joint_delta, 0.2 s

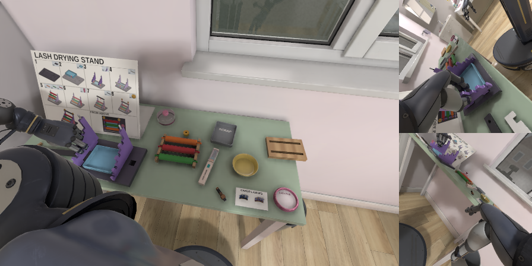R joints -38 62 -51 138 -56 -25 65, 149 -101 -9, 21 26 -94, 61 72 34, 96, tips 15 -13 123, 24 106 124, 6 106 125, -10 40 66, -21 40 59. L joints 98 126 -118 88 130 -74 -126, 187 590 72, 25 3 -97, -32 95 -5, 3, tips 15 -38 124, 24 -56 125, 6 -56 125, -10 -43 56, -22 -42 51. Torso joints 706. Base. Head 33 51. Camera 113 41 611, 52 34 -78, 54 -84 0

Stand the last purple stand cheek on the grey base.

R500500500500499500500500t500501500i500500500m500499500r500501499l500500500 L500502498503499503500497t502481493i498508497m499510495r500500500l500500500 B500500500 E499500
